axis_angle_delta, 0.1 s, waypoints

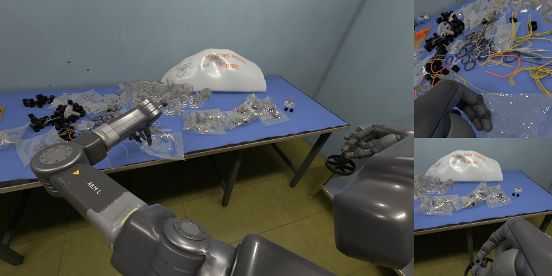R 471 -41 319, -14 55 -82, 97 26 0, 2, tips 16 35 124, 16 60 125, 6 45 63, -15 127 112, -22 41 51. L 432 653 63, 7 -7 -100, -4 -100 7, 24, tips 13 -6 125, 20 -40 114, 4 -50 122, -9 -31 73, -21 -38 54. Camera -17 167 633, 70 28 -65, 44 -89 9

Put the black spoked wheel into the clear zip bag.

right position: 0.0 0.1 0.0; rotation: -0.52 0.74 0.43 0.5; gripper: 0.0; thumb: 0.2 1.3 -0.4; index: 0.2 -1.2 -0.4; middle: 0.0 0.0 0.0; ring: 0.0 0.0 0.0; little: 0.0 0.0 0.1
left position: -0.1 0.1 1.1; rotation: -0.39 -0.59 -0.71 0.1; gripper: 2.4; thumb: 0.0 0.0 0.0; index: 0.0 -0.1 0.0; middle: 0.0 -0.1 0.0; little: 0.0 0.0 0.0
